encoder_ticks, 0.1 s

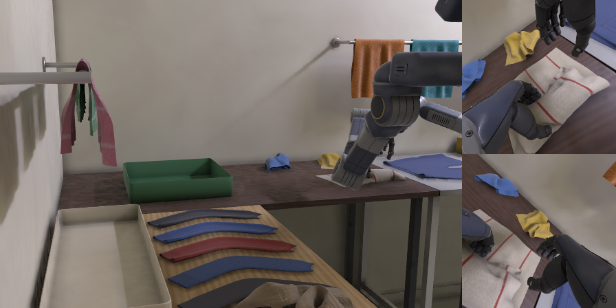R joints 26 62 -62 76 40 -69 27, 642 -107 86, 4 6 -100, 98 21 6, 56, tips 15 12 124, 21 83 125, 4 82 125, -13 82 122, -28 82 110. L joints 1 46 -32 75 20 -88 32, 566 15 28, -23 -15 -96, -97 9 22, 65, tips 15 -7 125, 21 -88 126, 4 -87 126, -12 -86 122, -28 -88 109. Torso joints 475. Base. Camera -1116 980 468, 95 -25 -19, -26 -97 0
2348,2756,1344,2914,2502,1260,2352,56,15,12,124,21,83,125,4,82,125,-13,82,122,-28,82,110,2060,2568,1680,2902,2277,1044,2407,65,15,-7,125,21,-88,126,4,-87,126,-12,-86,122,-28,-88,109,475,0,0,2048

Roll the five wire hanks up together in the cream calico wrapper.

2334,2767,1350,2880,2511,1267,2338,51,16,15,124,21,81,125,4,82,125,-13,80,122,-28,83,109,2063,2563,1678,2912,2273,1049,2408,80,15,1,125,21,-94,126,4,-94,125,-12,-95,122,-27,-94,107,475,0,0,2048
